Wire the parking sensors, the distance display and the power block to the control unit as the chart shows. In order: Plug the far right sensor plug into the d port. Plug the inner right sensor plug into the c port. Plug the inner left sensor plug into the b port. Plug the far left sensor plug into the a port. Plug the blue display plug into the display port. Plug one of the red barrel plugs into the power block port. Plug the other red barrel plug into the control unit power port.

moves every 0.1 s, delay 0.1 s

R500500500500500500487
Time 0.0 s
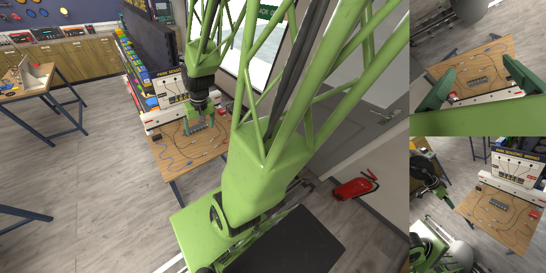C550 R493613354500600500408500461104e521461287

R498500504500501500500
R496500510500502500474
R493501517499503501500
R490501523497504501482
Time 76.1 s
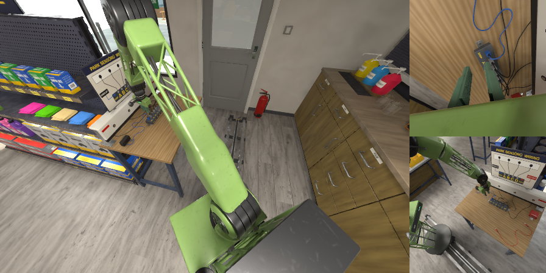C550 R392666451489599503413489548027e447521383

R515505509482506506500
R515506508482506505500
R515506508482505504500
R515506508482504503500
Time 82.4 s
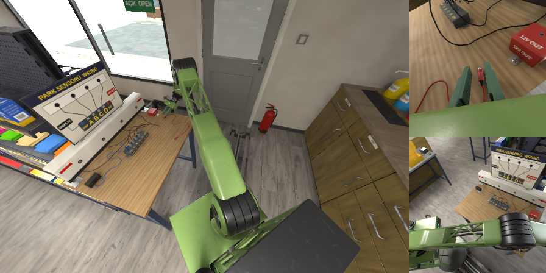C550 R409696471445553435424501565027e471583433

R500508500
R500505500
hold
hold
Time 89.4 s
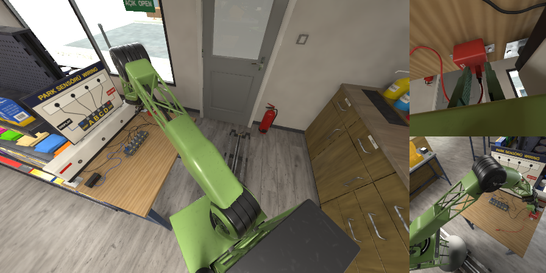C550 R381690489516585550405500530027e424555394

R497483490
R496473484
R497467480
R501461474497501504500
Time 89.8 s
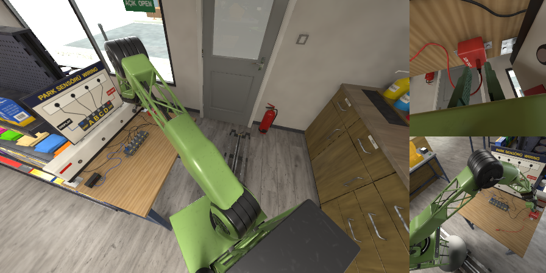C550 R379679482515585550405500530027e425545388

R506461468493502508500
R514467465490503510500
R519475463487503512500
R524483465486503512500
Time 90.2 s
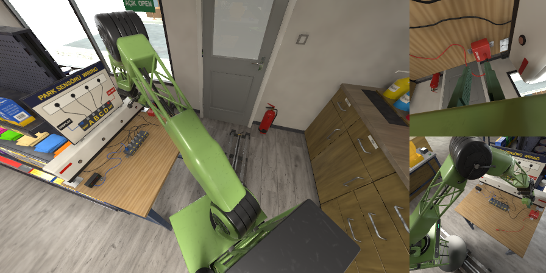C550 R385665467504592538407490534027e436526380

R526490468487503511500
R526497471487503510500
R526500472487503510500
R526502474487503509500
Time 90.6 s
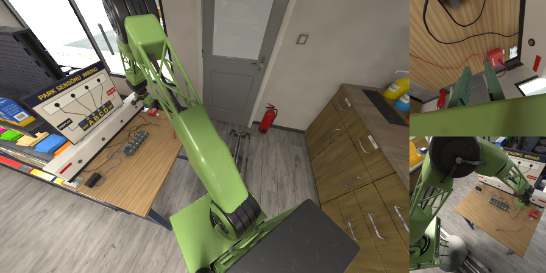C550 R397662452488598519411482542027e449515378

R525504475487502509500
R525506476486502509500
R526508475485503509500
R528510473484503509500
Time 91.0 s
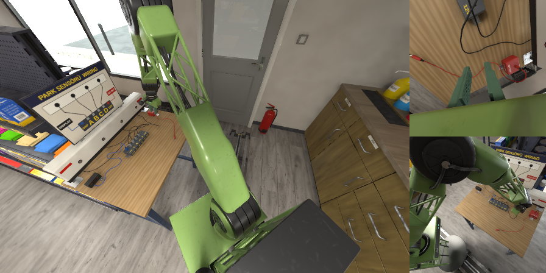C550 R407664442477597502415479548027e459511381

R529511473483502509500
R528512474483502509500
R526513475482502509500
R526513475482502509500
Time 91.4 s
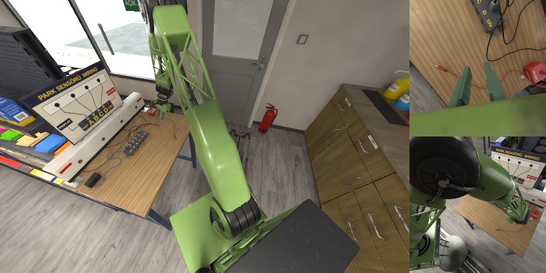C550 R420670429463590476420482557027e469513388

R525515477482502508500
R524515478482501508500
R523516479482501507500
R523518479482501507500
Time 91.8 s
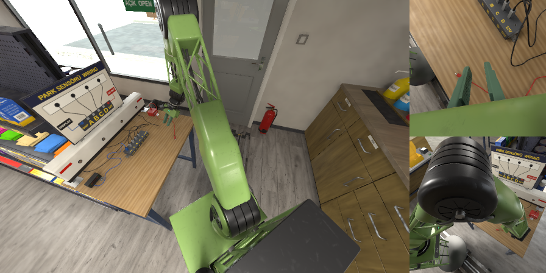C550 R429675420454578458423488562027e477521400

R521519481482501507500
R519520484482500507500
R515520486484500506500
R512520489487500504500
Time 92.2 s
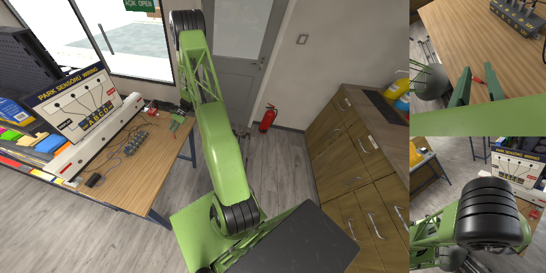C550 R438685411446558439424497565027e483536414

R508517493491500503500
R504516497
R502512499
R500507499499500500500
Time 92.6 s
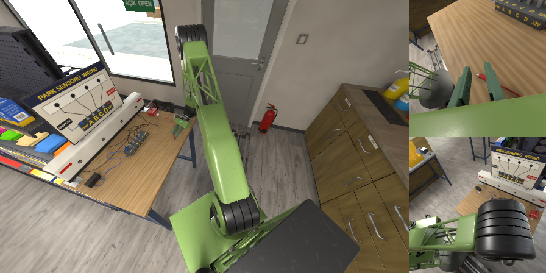C550 R440691410444553436424500565027e484546420

hold
hold
hold
hold
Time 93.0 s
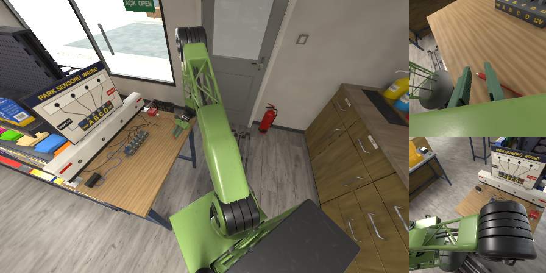C550 R440691410444553436424500565027e484547421

R501500500502497499500
R501500500503494499500
R501500499503490498500
R502500499504487498500
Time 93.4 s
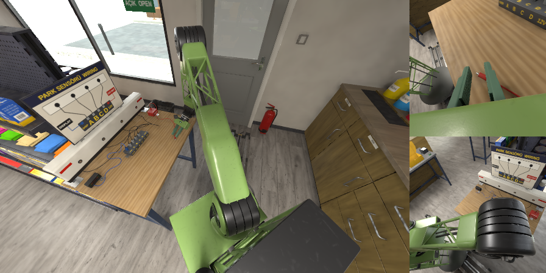C550 R440691410451556433419499558027e481546420

R502499500505485498500
R503499500504484498500
R503500499503483498500
R503499499502482498500
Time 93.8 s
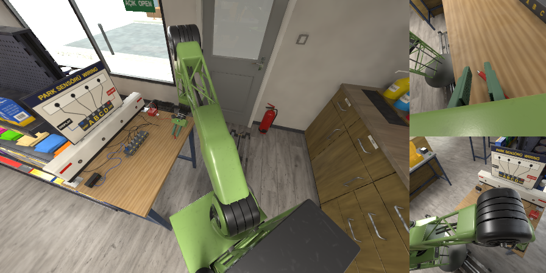C550 R442691410470561427407498537027e475544417

R502499499500482498500
R502499500499482498500
R502499500499482499500
R502498500498482499500
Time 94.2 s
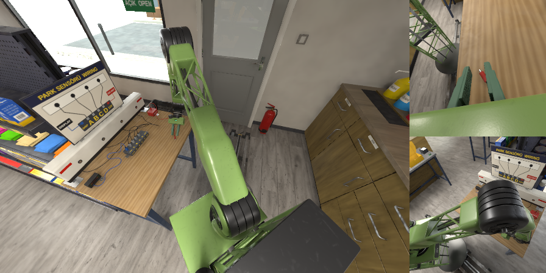C550 R443690410495561421400501507027e467546415

R503499501496482499500
R502500501495483500500
R502500500495486500500
R501499500496489500500
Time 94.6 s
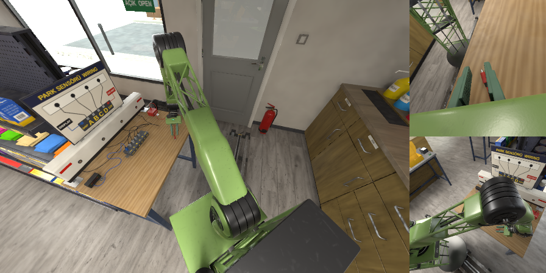C550 R444690410514555418401500483027e459551414

R499501501497492500500
R497503502498496500500
R497504501
R498503500
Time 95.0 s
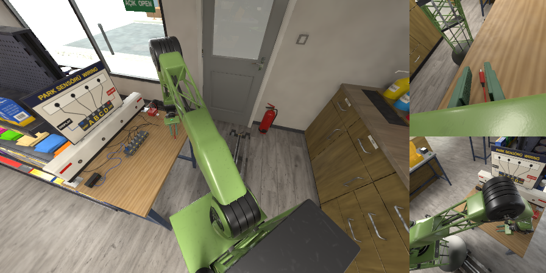C550 R443691410519553418402500478027e456555414

R498501500500499500500
hold
hold
hold
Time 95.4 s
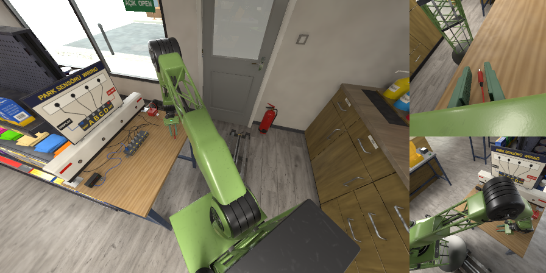C550 R442691411519553418403500477027e455555415

R500508501500502500500
R500516501499503499500
R500517501
R499513500500501500500
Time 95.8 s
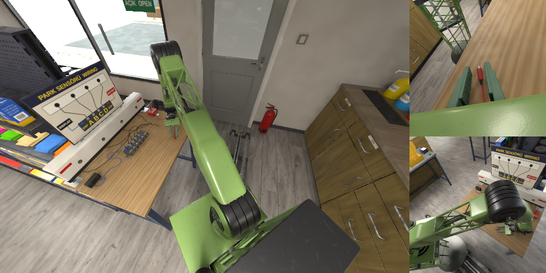C550 R442697411518552417402501480027e455560417

R499507500
R500504500
hold
hold
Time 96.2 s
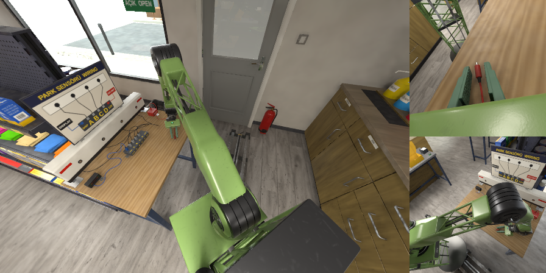C550 R442699411517553417402500480027e455561418

R500500500500500500473
hold
hold
hold
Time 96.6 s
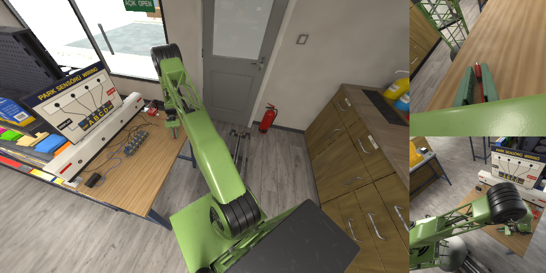C550 R442699411517553417402500480011e455561418

hold
hold
hold
hold
R499492500501500501500
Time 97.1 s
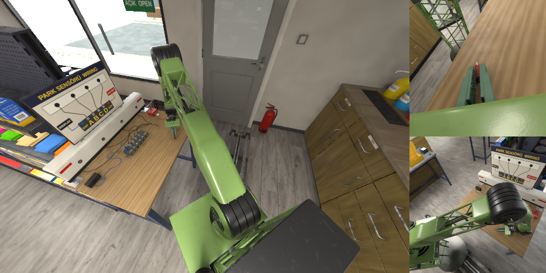C550 R442699411517553417402500480010e455561418

R498483500503499503500
R497478501506499506500
R495478501508499509500
R493477502510498511500
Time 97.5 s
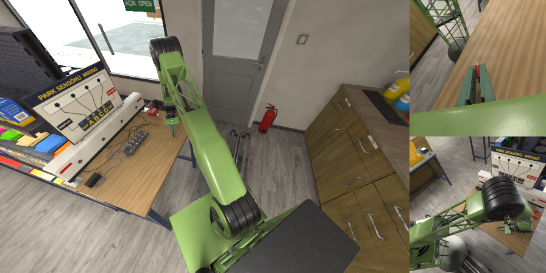C550 R441690411513561422403493479010e457550412

R491476502512497512500
R489475502513497513500
R487475503513497513500
R486475503512496512500
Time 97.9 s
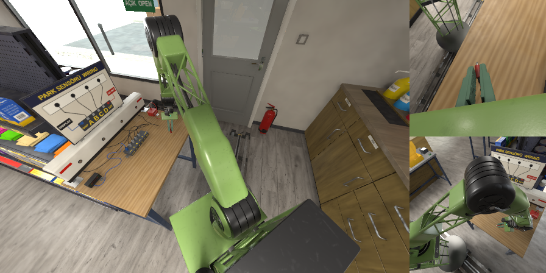C550 R435678412502578437407478470011e461531401

R485476503512496512500
R483476503513496512500
R482476503513495511500
R479477504513494511500
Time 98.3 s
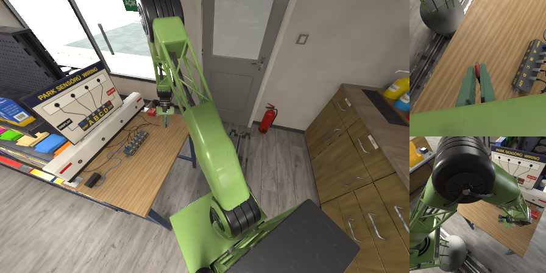C550 R429668414493587451413470460011e463517389

R478478504513494511500
R477478505513494511500
R474480505513494511500
R472482505513494510500
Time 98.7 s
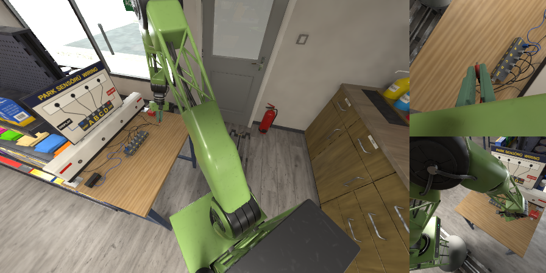C550 R418659416482593468423466445011e464506378

R471482506513494510500
R468485506514493510500
R466490506514492509500
R464496506514492508500
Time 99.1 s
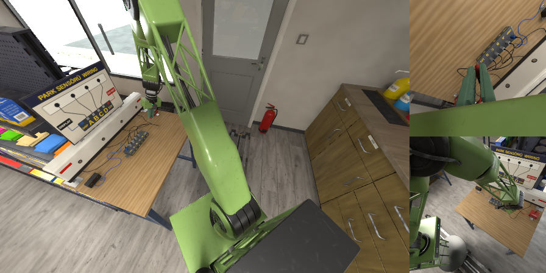C549 R404653418471595485435469430011e462501370

R462503508514492508500
R463512507514492508500
R466520507513491507500
R475522505511492506500
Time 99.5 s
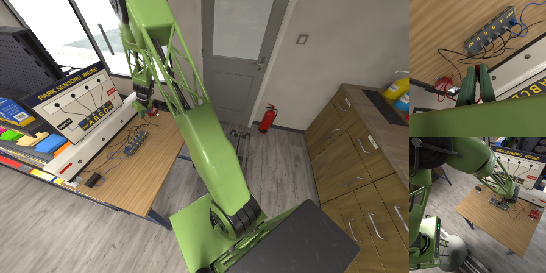C550 R388657422462593500448478417011e454505368

R483522504509494505500
R487522503508495504500
R488522503508495503500
R492522502507495502500
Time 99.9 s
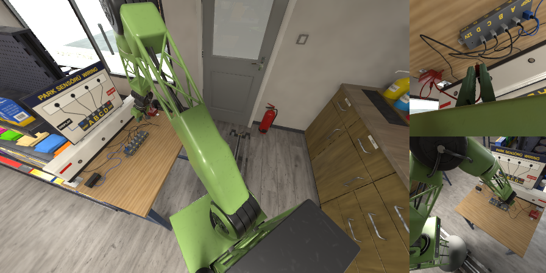C550 R381667423456590508457487411011e447511372

R494521501506495502500
R494521501506495502500
R495522501507495502500
R496524502507495502500
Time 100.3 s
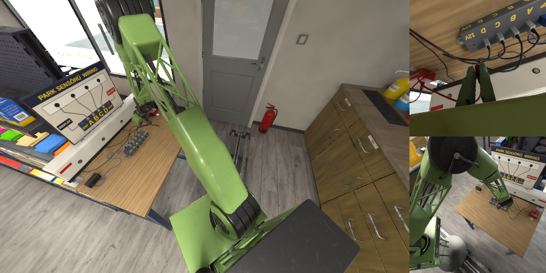C550 R379676423453587513464495407011e442518375

R497526502506495501500
R498522501504497501500
R499516500
R500510500
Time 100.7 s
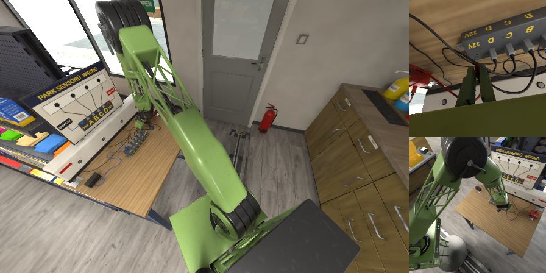C550 R378687424451586516469500405011e438525380

R500506500500499500500
hold
hold
hold
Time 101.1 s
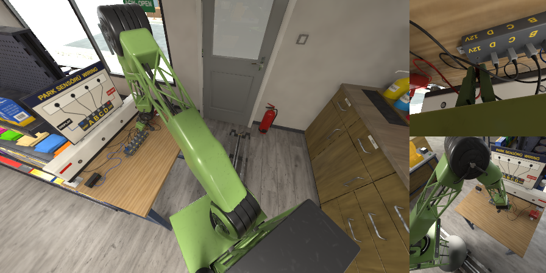C550 R378687424451586516469500405011e437526381

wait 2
R499504499
R499508498
R499508498
R500506499
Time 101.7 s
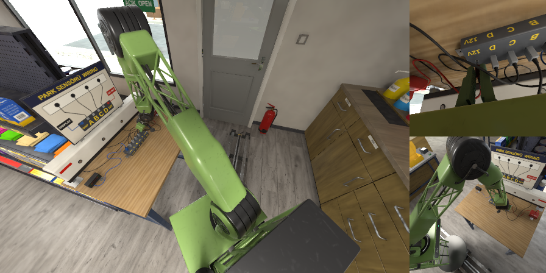C550 R377690423451586516469500405011e436528381

R500506500
R499509500
R499510500500500500500
R499510500
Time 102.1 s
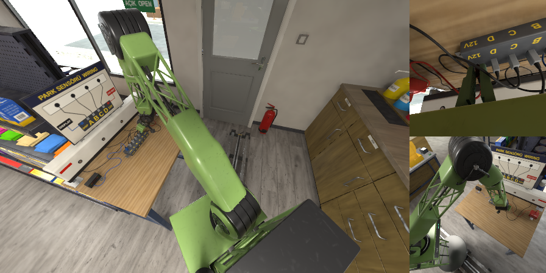C549 R377692423450585516469500405011e435529383

hold
hold
R500503500500500500500
R500501500
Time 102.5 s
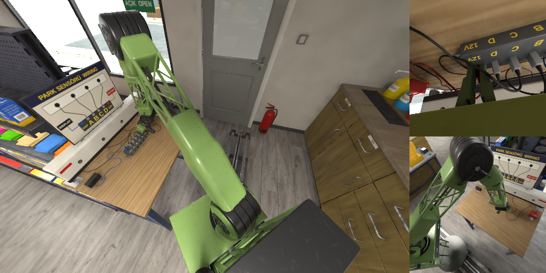C550 R377693423449585516469500405011e435530383

R500500500
hold
R500499500
hold
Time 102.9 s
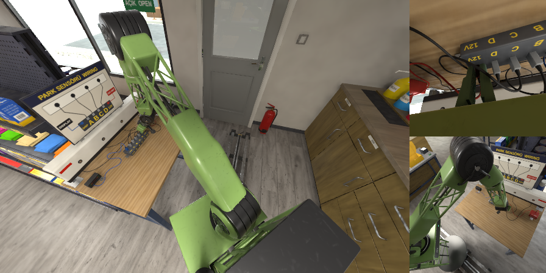C550 R377693423450585516469500405011e435530383

hold
R500500500500500501516
hold
R500500500500500500500
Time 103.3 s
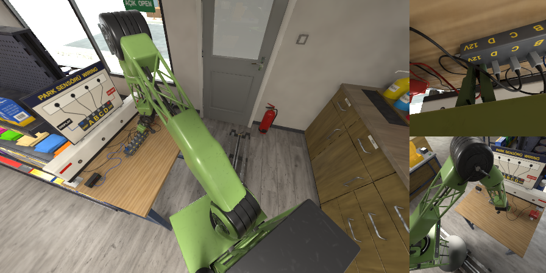C550 R377693423449585516469500405019e435530383

hold
hold
hold
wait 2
R503493499
